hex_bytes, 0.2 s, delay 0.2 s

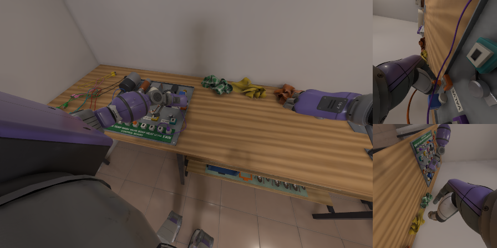R 353 286 290, 30 66 69, -92 1 39, 13, tips 15 27 124, 15 67 125, 6 44 74, -10 40 66. L -20 517 560, 15 68 72, -99 7 14, 0, tips 12 -38 124, 15 -61 126, 7 -45 63, -10 -43 56. Base. Head 28 52. Camera 1407, 0 79 61, 100 0 0

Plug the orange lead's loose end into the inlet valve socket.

800800800800800800DCC8008008008008008008008008008008008007FB7F97FB800800800E9D7FF88A81A7F677281A7F97E384A80081C837800800800800800
